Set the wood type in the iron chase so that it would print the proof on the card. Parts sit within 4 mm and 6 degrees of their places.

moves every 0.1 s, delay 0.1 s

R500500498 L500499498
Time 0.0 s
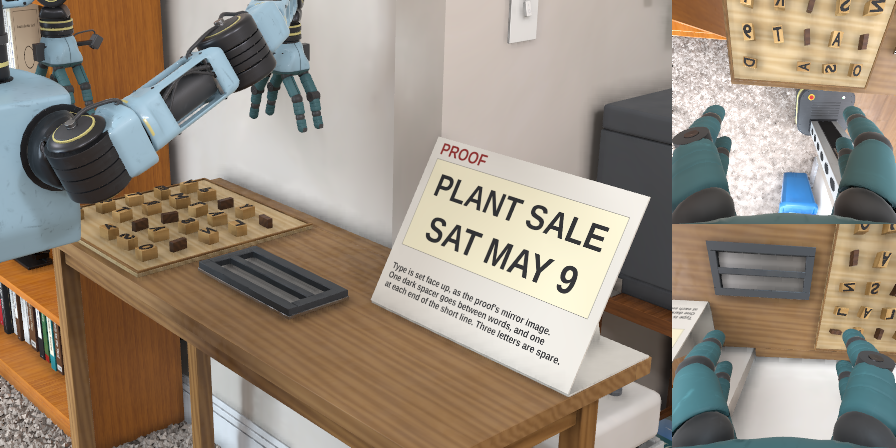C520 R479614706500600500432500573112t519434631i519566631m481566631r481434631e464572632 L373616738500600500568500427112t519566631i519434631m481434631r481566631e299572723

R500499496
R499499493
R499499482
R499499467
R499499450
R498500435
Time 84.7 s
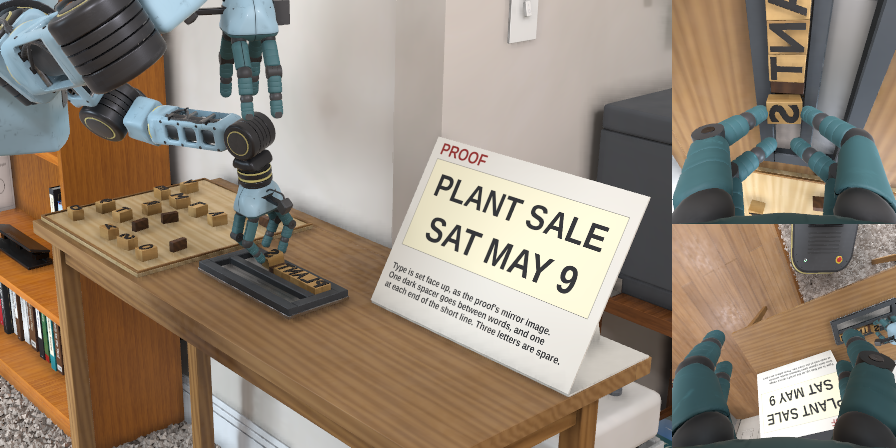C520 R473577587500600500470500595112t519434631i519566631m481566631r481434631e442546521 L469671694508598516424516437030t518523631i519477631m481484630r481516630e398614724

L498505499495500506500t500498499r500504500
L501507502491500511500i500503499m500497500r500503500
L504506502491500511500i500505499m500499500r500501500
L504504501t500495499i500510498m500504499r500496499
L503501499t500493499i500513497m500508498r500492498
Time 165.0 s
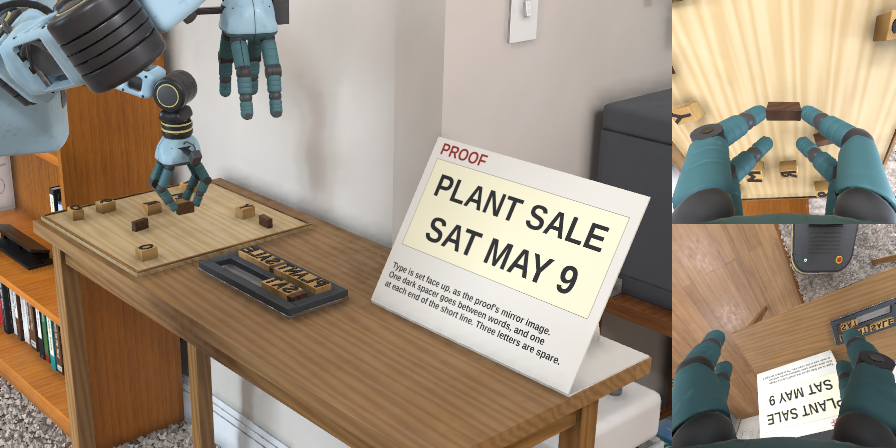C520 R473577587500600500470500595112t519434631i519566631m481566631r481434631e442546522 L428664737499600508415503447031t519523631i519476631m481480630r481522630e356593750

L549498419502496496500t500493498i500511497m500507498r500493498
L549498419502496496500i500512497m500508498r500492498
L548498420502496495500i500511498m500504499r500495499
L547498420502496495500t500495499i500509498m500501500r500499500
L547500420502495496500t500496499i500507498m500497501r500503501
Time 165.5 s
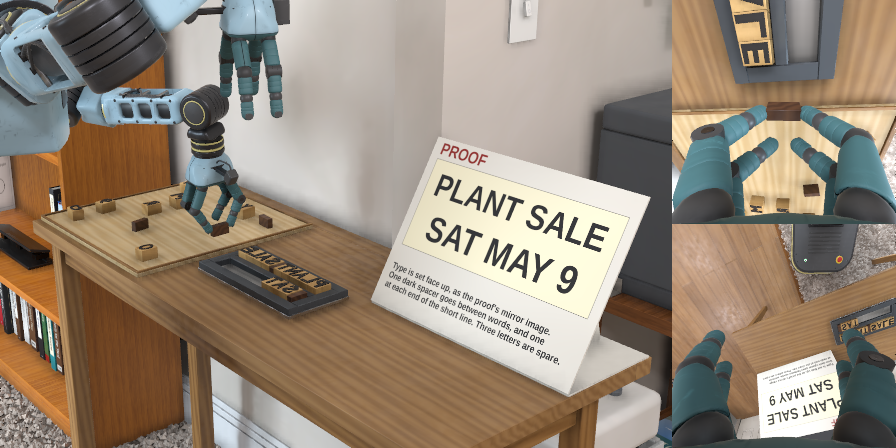C520 R473577587500600500470500595112t519434631i519566631m481566631r481434631e442546521 L448664707503599511419509442029t519522631i519477631m481487629r481515629e377615733

L546502421502496496500t500497499i500506498m500496501r500505501
L543506426502496496500t500498500i500505499m500495501r500505501
L537510435502497496500i500504499m500496501r500505501
L527510452t500497499i500506498m500499500r500501500
L516508470t500495499i500507498m500501500r500499500
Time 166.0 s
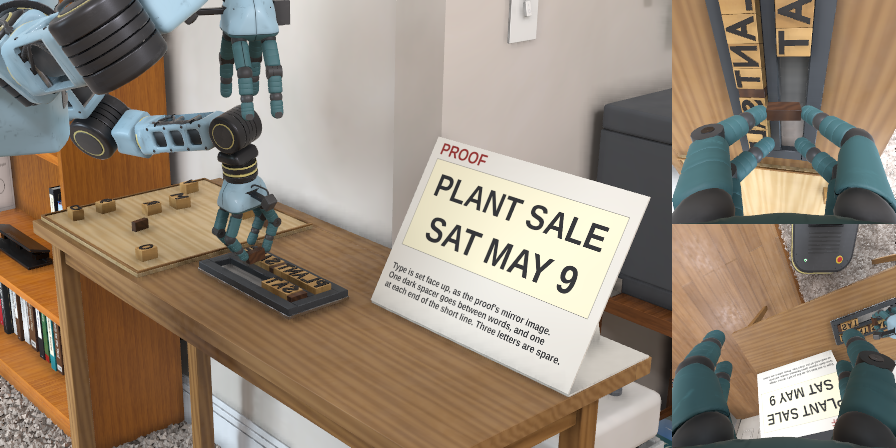C520 R473577587500600500470500595112t519434631i519566631m481566631r481434631e442546521 L464666681506599514422514439030t519523631i519476631m481482630r481520630e394620716

L507505485500499498500
Lt500494499i500509498m500503499r500497499
Lt500495499i500508498
Lm500501500r500499500
Lt500496499i500506498m500499500r500501500
Lt500497499i500506499m500498501r500502501
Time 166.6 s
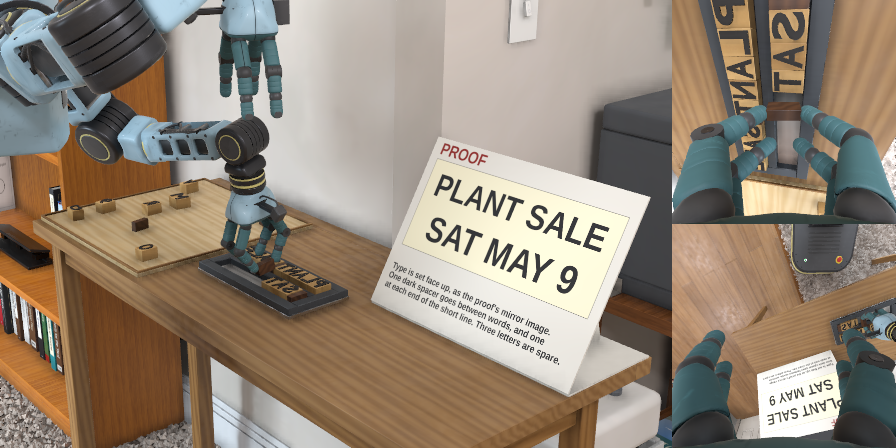C520 R473577587500600500470500595112t519434631i519566631m481566631r481434631e442546521 L467668676508599515423515438030t519523631i519477631m481484629r481518629e399621709

L499500501i500505499m500497501
Lr500502501
L499500502i500506499m500499500r500501500
L499500502m500501500
L499500502t500496499i500507498r500499499
Li500508498
Lr500499500
Li500507498
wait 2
L500505498
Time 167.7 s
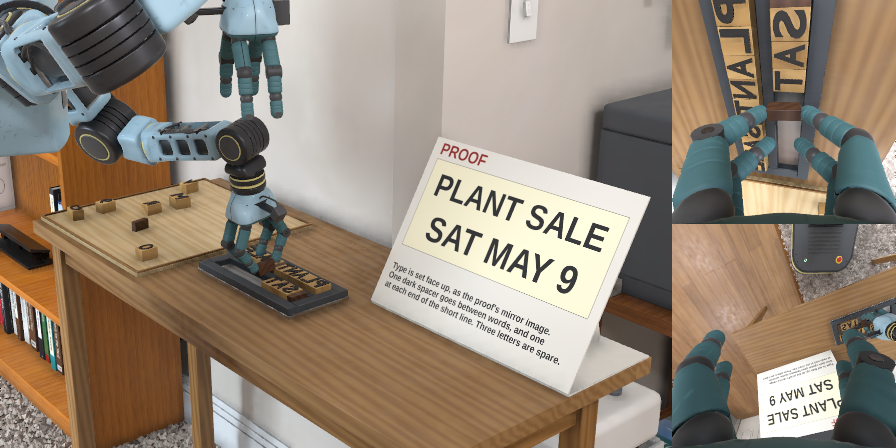C520 R473577587500600500470500595112t519434631i519566631m481566631r481434631e442546521 L467668676508599515423515438030t519523631i519477631m481483630r481519630e399621710

L502510496
L502513496500499499500i500506499m500499500
L501512497r500501501
L498508497
L496505497499500500500t500497500r500501500
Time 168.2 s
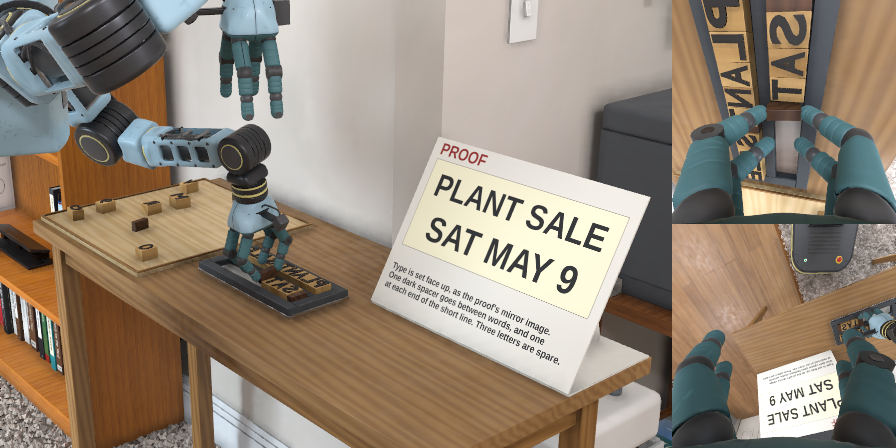C520 R473577587500600500470500595112t519434631i519566631m481566631r481434631e442546521 L468672675508599515424516437030t519523631i519476631m481482630r481519630e399621708

L497504499496500504500
L500504501493500508500i500506499e508495500
L502503502494500508500i500505499m500499500r500501500
L503502500t500498499i500504499m500498500r500502500
hold
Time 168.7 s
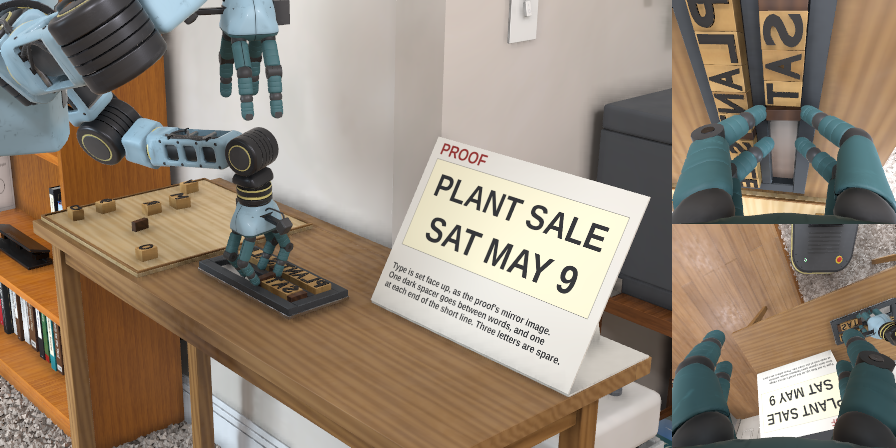C520 R473577587500600500470500595112t519434631i519566631m481566631r481434631e442546521 L468674675501600509423507437030t519523631i519476631m481481630r481520630e401620708

L501500499499500501500t500499499i500503499m500498500r500502500
Lt500497499i500506498m500501500r500499500
Lt500494499i500510497m500505499r500495499
Lt500492498i500513496m500509498r500491498
Lt500492498
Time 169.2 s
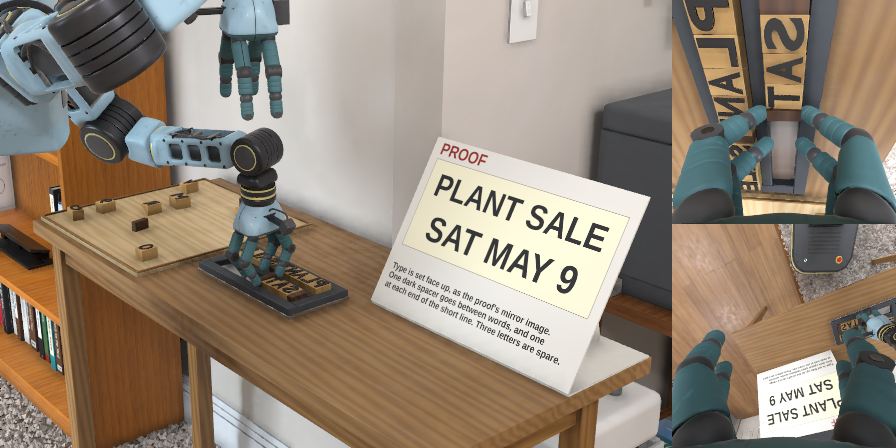C520 R473577587500600500470500595112t519434631i519566631m481566631r481434631e442546521 L468674674500600509423505436029t519522631i519477631m481484630r481518629e401620707

Lt500494499i500509498m500503499r500497499
L499500501499500499500t500498500i500503500m500497501r500502501
L499500501498500498500t500501500i500499500m500494501r500506501
L499500501497501498500t500504500i500497500m500492501r500508501
L499500501497501498500t500505500i500496500m500493501r500508501
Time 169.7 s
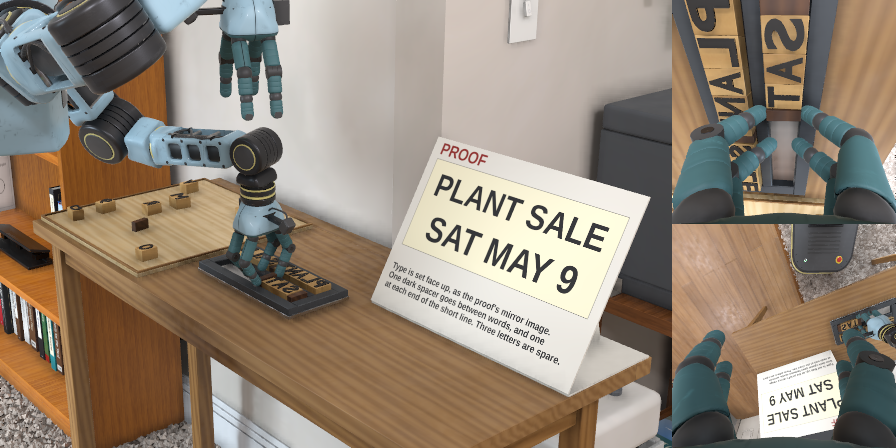C520 R473577587500600500470500595112t519434631i519566631m481566631r481434631e442546521 L468674674501600507423505437033t519524631i519475631m481483630r481519629e401620708

L499498501
L498496501499500499500t500501500i500499500m500494501r500505501
L498490502m500494501
L497484504r500503501
L492478515
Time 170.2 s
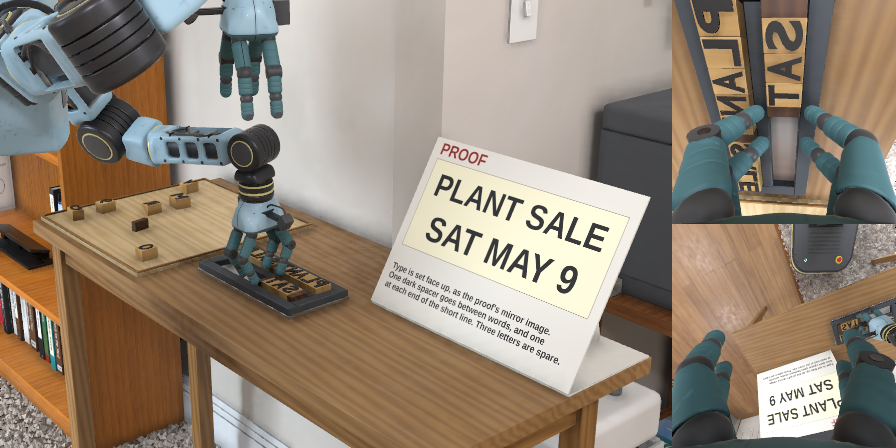C520 R473577587500600500470500595112t519434631i519566631m481566631r481434631e442546521 L468672675503600505423505437038t519527631i519473631m481475631r481525631e400620709

L486477528500501500500m500498500r500502500
L477483549500501501500
L469490566500502501500r500501500
L463496578500502502500
L460498584500503502500
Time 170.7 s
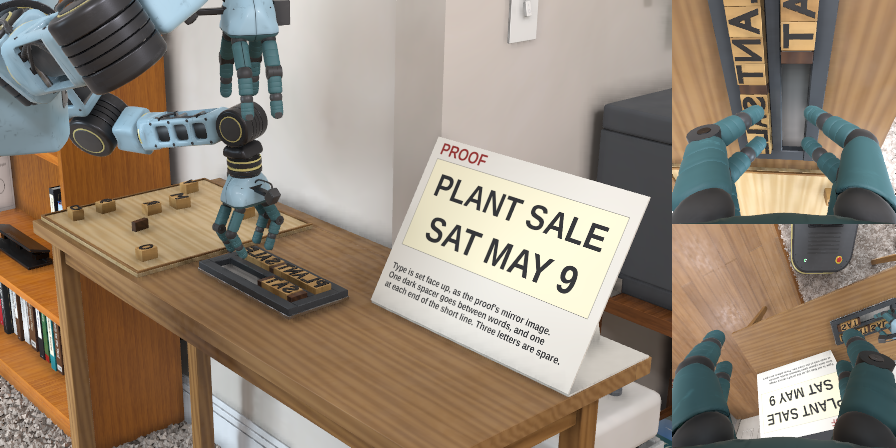C520 R473577587500600500470500595112t519434631i519566631m481566631r481434631e442546521 L461666689503600505422505438038t519527631i519473631m481473631r481527631e393620718

L459499587
L459499588501503502500
L459499588501503502500e452465545
L459499588501503502500e455460541
L459499587501503502500e458456537
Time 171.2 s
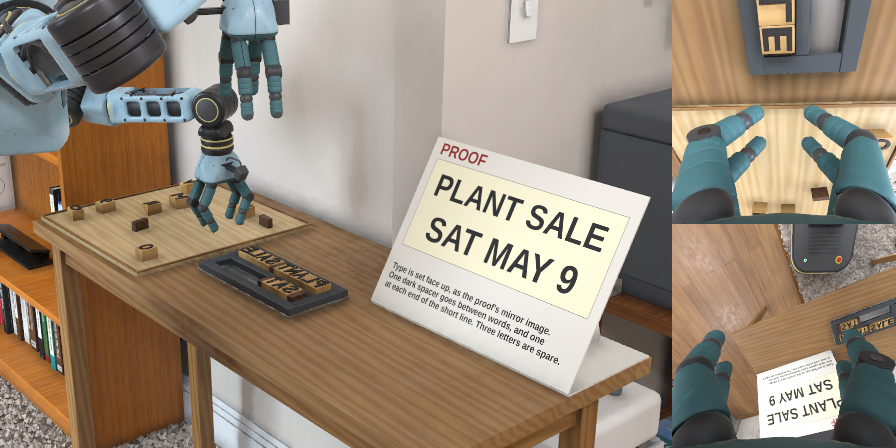C520 R473577587500600500470500595112t519434631i519566631m481566631r481434631e442546521 L444666726500600505419503441038t519527631i519473631m481473631r481527631e369608740

L459498587501502502500
L459498587501502502500
L459498587501502502500
L460500587501503502500
L461502585501503502500
